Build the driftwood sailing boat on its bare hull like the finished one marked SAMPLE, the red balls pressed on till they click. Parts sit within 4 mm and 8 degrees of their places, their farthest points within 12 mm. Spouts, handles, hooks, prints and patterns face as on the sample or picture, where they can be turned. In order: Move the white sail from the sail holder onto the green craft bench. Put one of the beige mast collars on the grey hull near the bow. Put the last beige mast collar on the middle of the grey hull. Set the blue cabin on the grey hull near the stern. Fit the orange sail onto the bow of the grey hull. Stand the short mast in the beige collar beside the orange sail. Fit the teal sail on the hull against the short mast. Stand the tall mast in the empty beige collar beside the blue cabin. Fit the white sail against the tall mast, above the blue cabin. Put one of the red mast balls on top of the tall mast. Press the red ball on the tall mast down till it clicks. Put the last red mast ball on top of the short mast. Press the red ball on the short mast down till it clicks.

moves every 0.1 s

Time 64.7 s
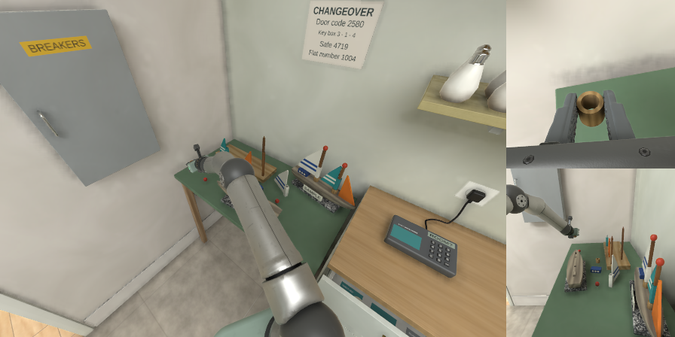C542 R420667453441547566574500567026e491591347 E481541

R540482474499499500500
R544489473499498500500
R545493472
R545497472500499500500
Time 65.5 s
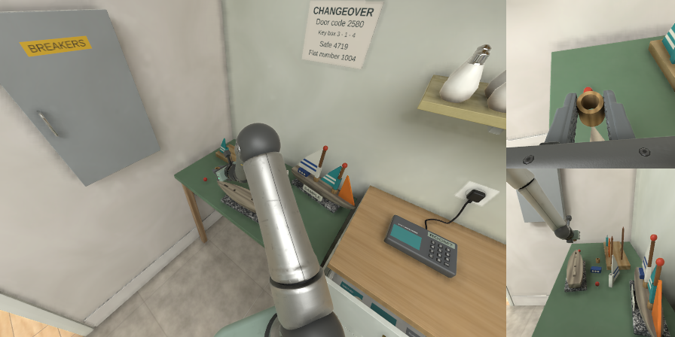C542 R459660428439546564572499569026e506560337 E481541

R541507474499499500500
R535510477
R526510482
R516510488
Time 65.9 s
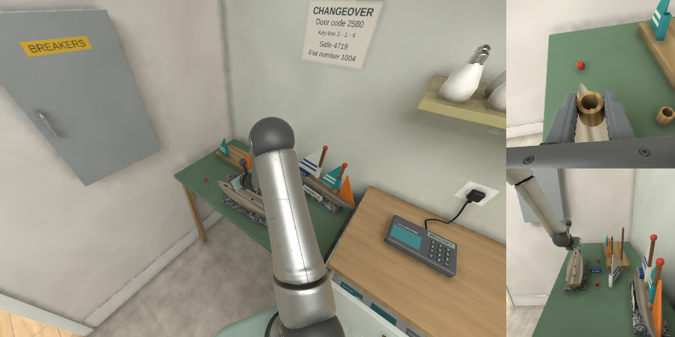C542 R474663418438547563572500570026e513557336 E481541

R509507494
R504504497
hold
hold
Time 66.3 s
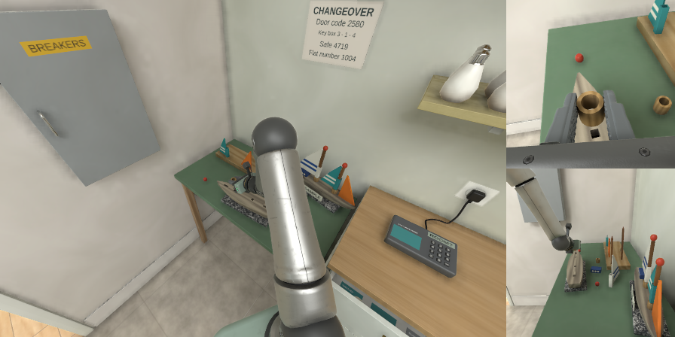C542 R477665416438547563571500570026e514558337 E481541

hold
R499505500
R500511500
R500517501
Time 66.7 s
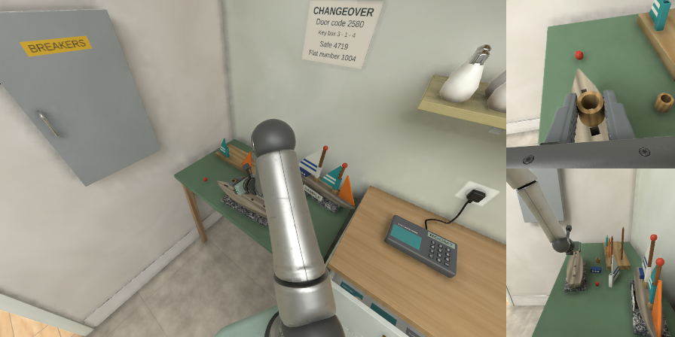C542 R477668416438547563571500570026e513559338 E481541

R500522501
R500520500
R500516500
R500511500
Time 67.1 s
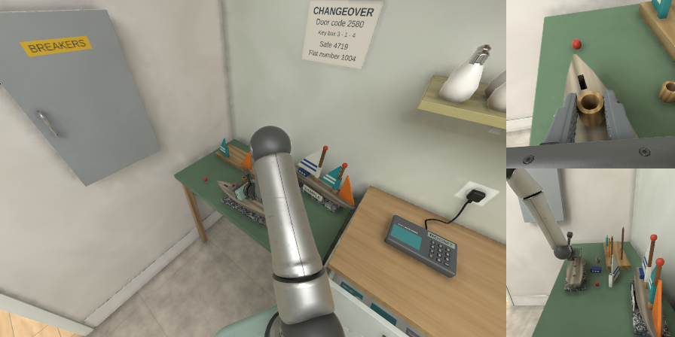C542 R477676416438547563571500570026e512566343 E481541

R500507500
hold
R500501500
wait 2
R500501500500500500522
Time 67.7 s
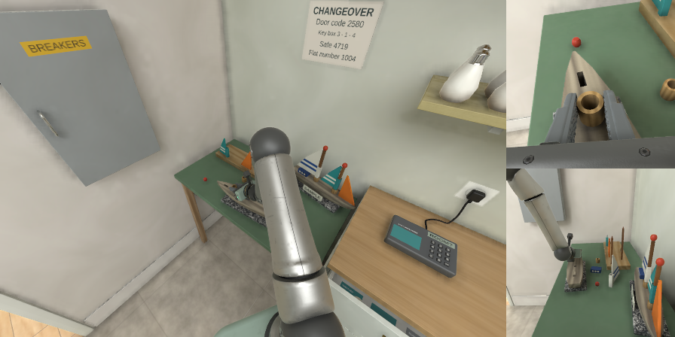C542 R477678416438547563571500570026e512567344 E481541

hold
hold
hold
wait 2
R500494500
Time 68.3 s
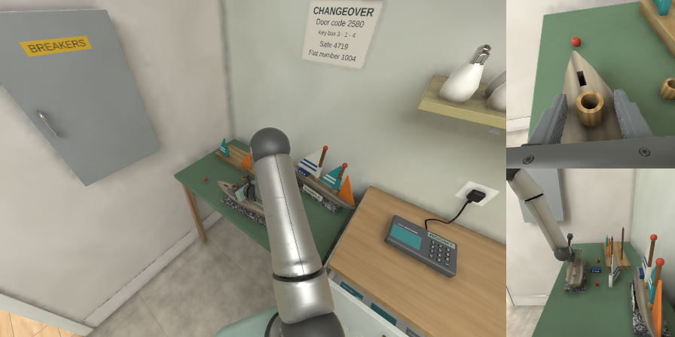C542 R477678416438547563571500570048e512567344 E481541

R500488500
R500478500499500499500
R501471502498500498500
R502473508496499496500
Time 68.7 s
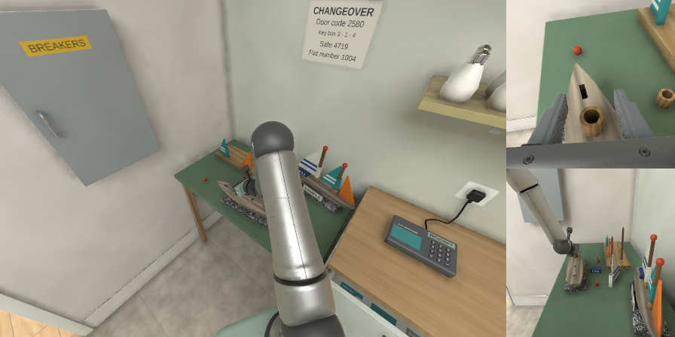C542 R477671416439548563571500570048e513560339 E481541

R504482516493499493500
R508494526490500490500
R510504532488500488500
R512512534487500487500e494516512
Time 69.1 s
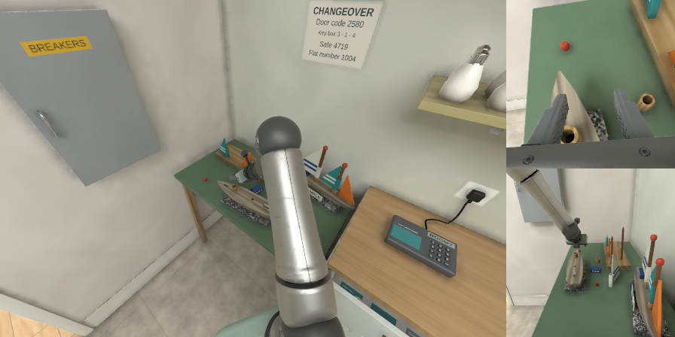C541 R480665425445562555571500571048e516558338 E481541

R512517532486500486500e476525513
R510520530486500486500e466534514
R511522529486501486500
R511525528487501486500
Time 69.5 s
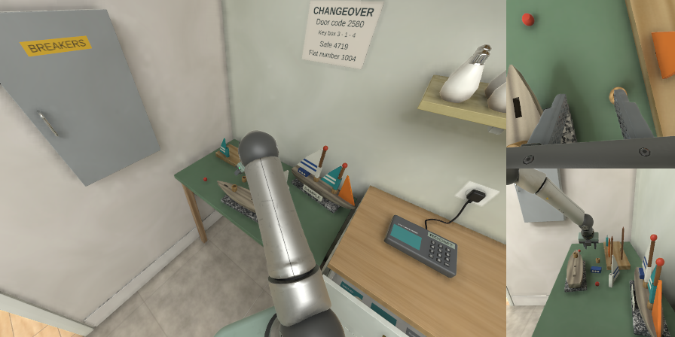C542 R486674441462585537571500571048e504573345 E481541

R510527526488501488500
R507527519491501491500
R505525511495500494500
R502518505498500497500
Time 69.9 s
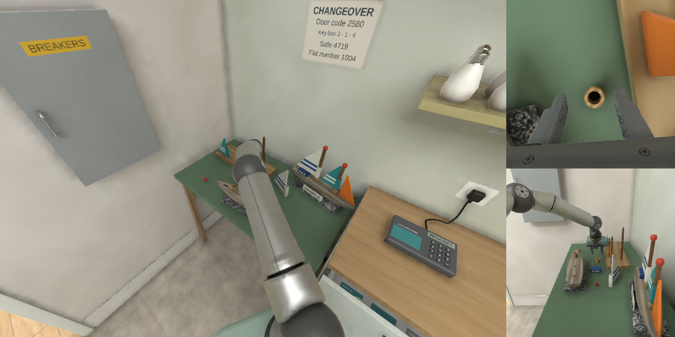C542 R489685449475593525571500570048e500595352 E481541

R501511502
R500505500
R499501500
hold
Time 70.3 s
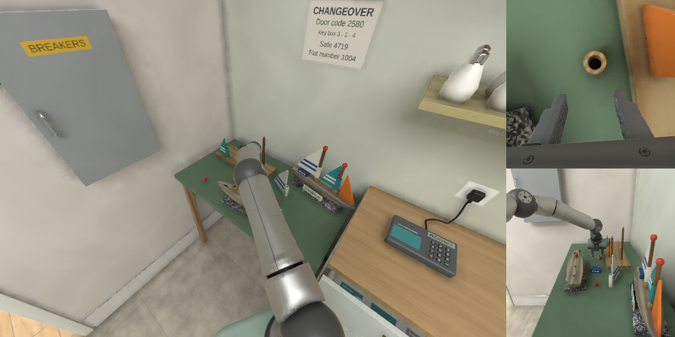C542 R489689450476594524571500570048e500598352 E481541

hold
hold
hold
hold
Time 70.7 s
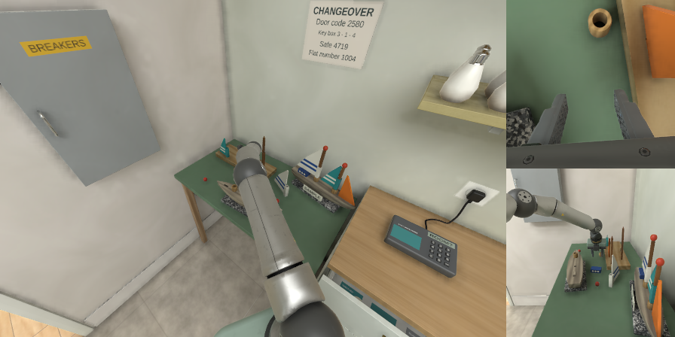C542 R489689450476594524571500570048e500598352 E481541

hold
R497500502501500501500
R491499508504501503500
R483498515508502506500
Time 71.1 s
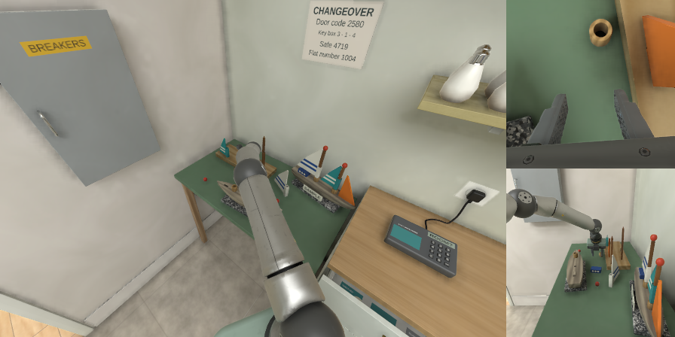C542 R486689452473592529572499570048e500598353 E481541

R476496521512503508500
R471494527515506510500
R469491531517509511500e496506500
R472488533518512511500e494507499
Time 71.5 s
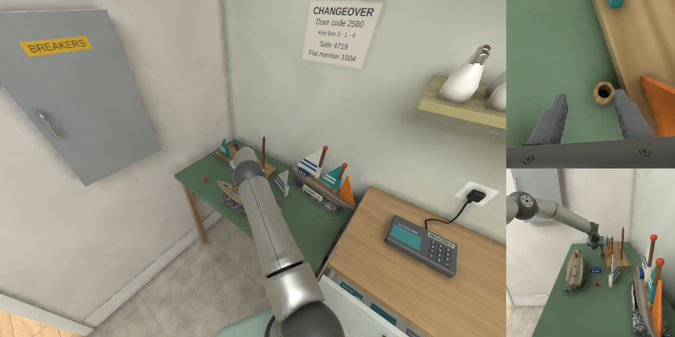C542 R474685465465578552579495561048e500600353 E481541

R478486532518516511500
R487487529517520510500
R496490523513523508500
R503495516509525506500
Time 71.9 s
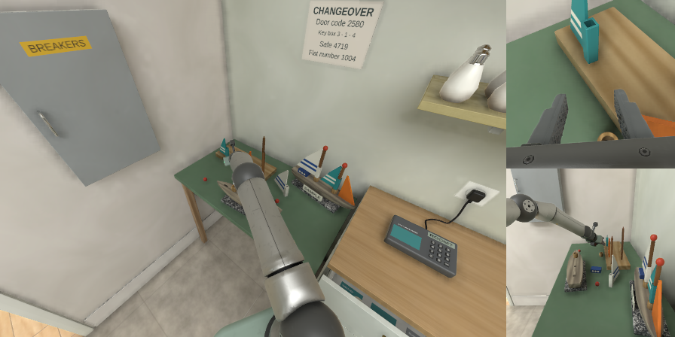C542 R469681475474561575593496536048e499602353 E481541

R508501508505525504500
R512507499500524503500
R512512492496522502500
R512514488494519501500e498505500
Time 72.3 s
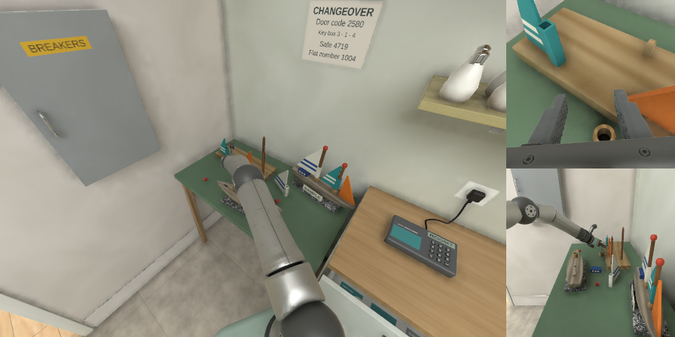C542 R474684475503560580600500497048e498604353 E481541

R509514486494515501500e496503499
R506510488495511500500e495502498
R504507492496506500500e498501499
R501503496498503500500
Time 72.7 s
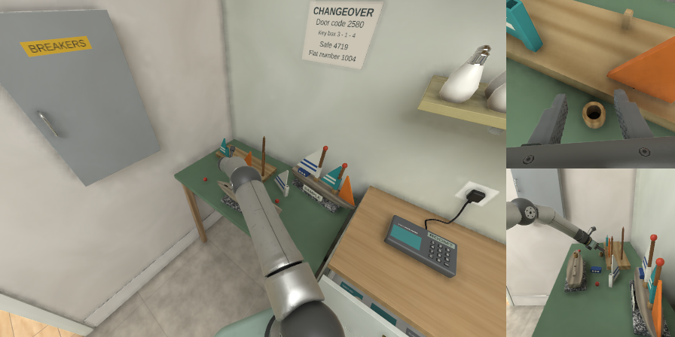C542 R477688470513566574598500483048e497605353 E481541

R500501498
hold
R500500500
hold
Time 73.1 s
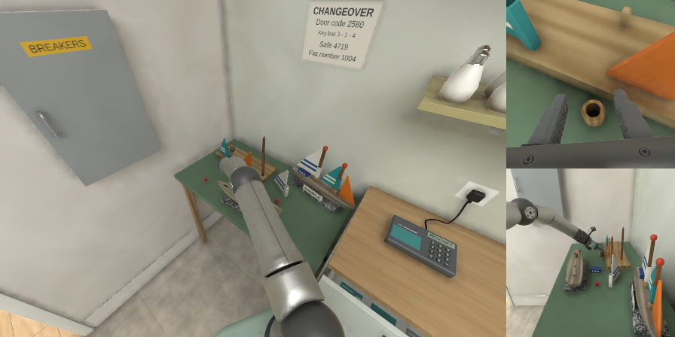C542 R477689470514566574598500482048e496605352 E481541

hold
R500505501500500500488
R500510501
R501514500500501500500
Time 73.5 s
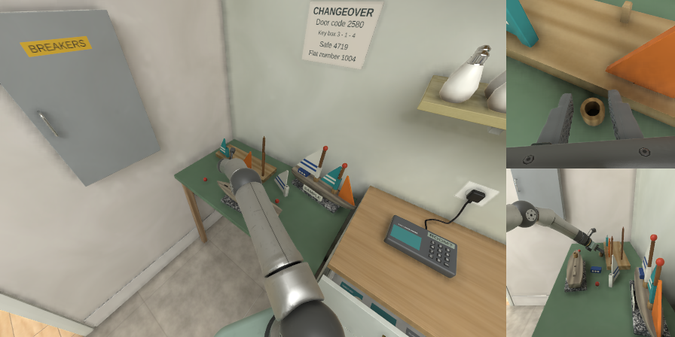C542 R477691470514566574598500482036e497608353 E481541

R500514500
R500512500
R500509500
hold
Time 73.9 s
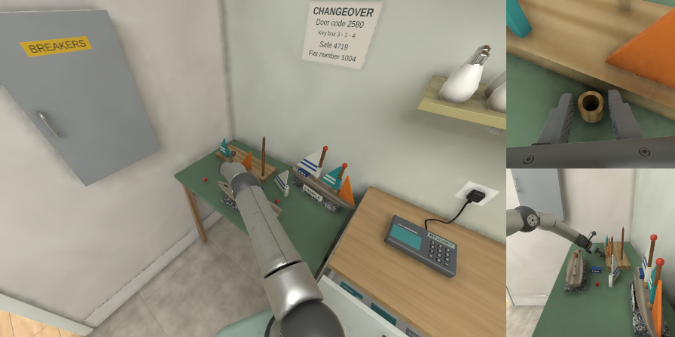C542 R477696470514566574598500481036e496612353 E481541

hold
hold
R500500500500500500464
hold
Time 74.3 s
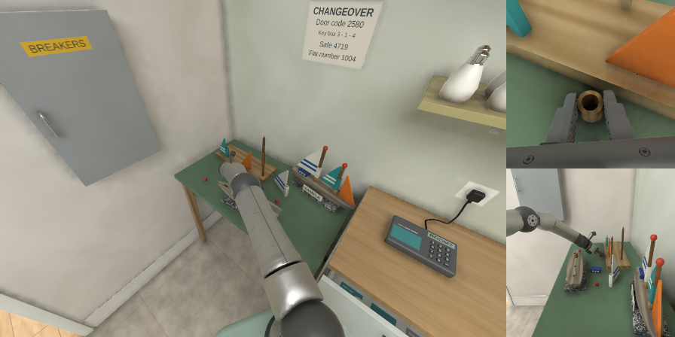C542 R477696470514566574598500481026e496613353 E481541

hold
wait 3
R500494500
R500487498
R503481490500501500500
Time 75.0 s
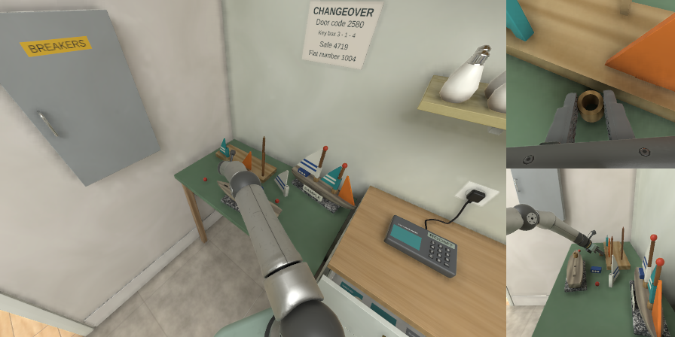C542 R477693470514565574598500481026e496610353 E481541

R506477481500503500500
R511474469500504499500
R515474459499505500500
R518475454499507500500
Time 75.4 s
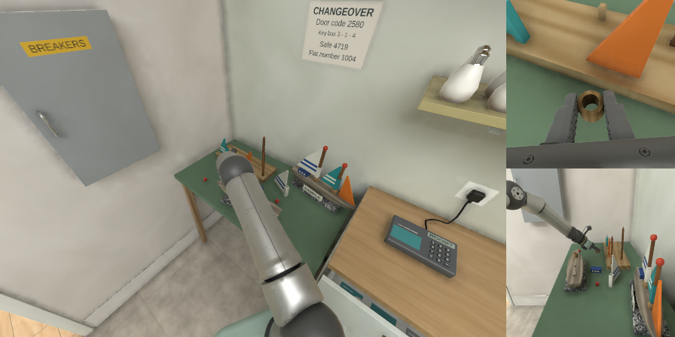C542 R480684459517565574597500477026e490588345 E481541

R520477452500508500500
R519479452500508499500
R519479451499509499500
R519481451499509500500
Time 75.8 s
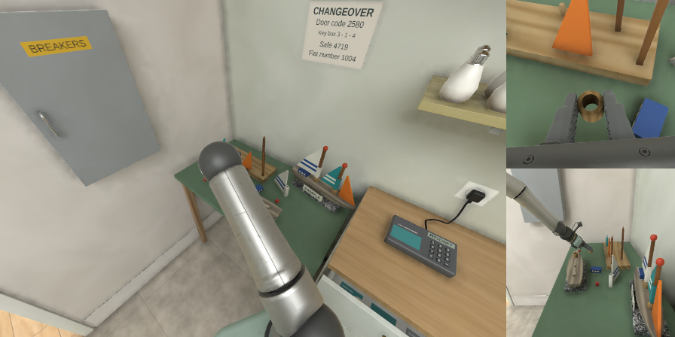C542 R490673435527566571593500465026e483568332 E481541

R519482450500508500500
R519484450500508499500
R519485451500507499500e500473472
R516489456499506500500e501477475
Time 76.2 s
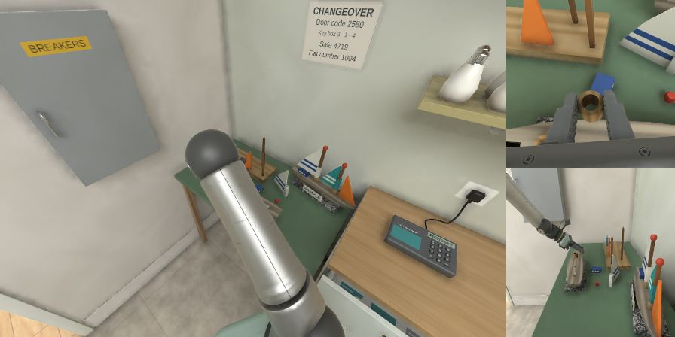C542 R498665413534565567589500454026e483554319 E481541

R513494462499505500500
R510502473500503499500
R507508483
R503512492500501500500
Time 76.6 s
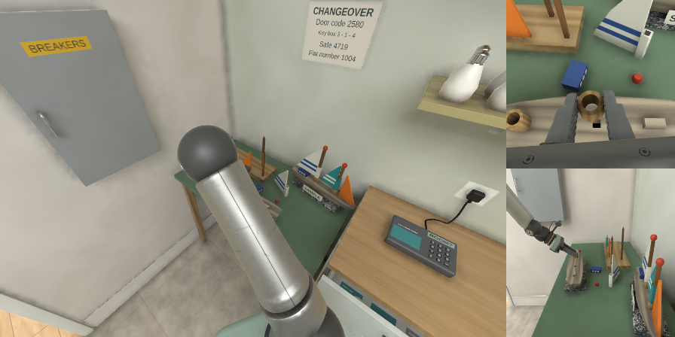C542 R503665401538565566587500450026e483550314 E481541

R500511498
R500507500
R500502500
hold
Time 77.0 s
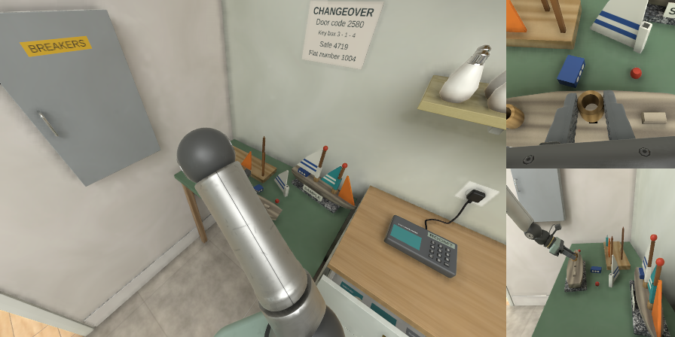C542 R503668400538565565586500450026e482552315 E481541

hold
R500503500
R500508500
R499513501
